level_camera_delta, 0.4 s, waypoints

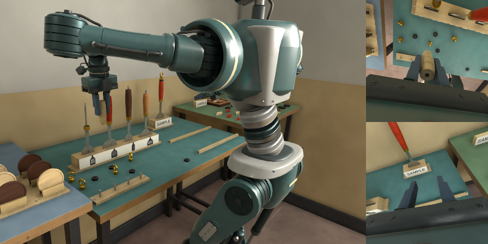R 102 294 1394, -60 50 63, 73 0 69, 42. L -269 255 914, 3 100 3, 66 -4 75, 26. Base. Camera 502, 1 30 95, 100 -4 0

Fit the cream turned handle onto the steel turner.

R500500500 L426429560502500499474 B500500500
